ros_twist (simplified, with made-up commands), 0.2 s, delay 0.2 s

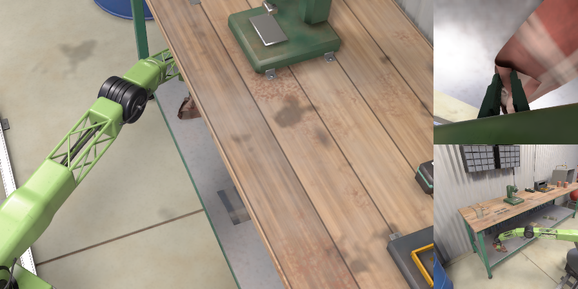R 1182 61 244, 0 0 -100, 28 -96 0, 18. Base. Camera -213 -907 2168, 51 32 -80, 53 -85 0

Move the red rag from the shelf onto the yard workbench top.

twist: {linear: {x: 0.000, y: 0.000, z: -0.010}, angular: {x: 0.00, y: 0.00, z: 0.00}}
gripper: {position: 0.000}
cmd_vel: {linear: {x: 0.000, y: 0.000}, angular: {z: 0.00}}
